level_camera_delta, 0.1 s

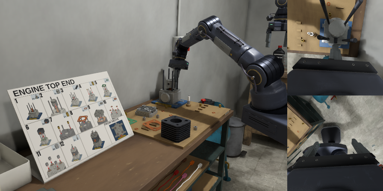R 726 88 1335, 0 100 0, 96 0 29, 110. L 193 304 1428, -20 94 -28, -80 0 60, 0. Base. Camera 1298, 0 27 96, 100 0 0

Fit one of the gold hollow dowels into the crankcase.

R500500500 L500500499500500500500 B500500500
